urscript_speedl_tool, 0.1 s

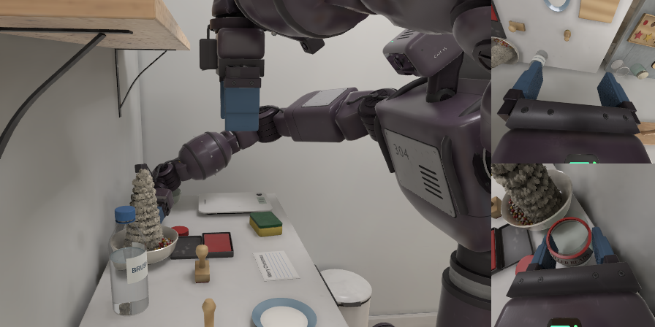R -260 403 967, -21 41 -89, -97 0 23, 59. L -9 69 523, 0 100 0, 11 0 -99, 94. Camera 441, 0 25 97, 100 -1 0

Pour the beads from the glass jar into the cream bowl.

speedl(in_tool([0.000, 0.000, 0.000, 0.00, 0.00, 0.00]), a=5) # right
rq_move(38) # right
speedl(in_tool([0.000, 0.000, 0.000, 0.00, 0.00, 0.00]), a=5) # left
rq_move(0) # left
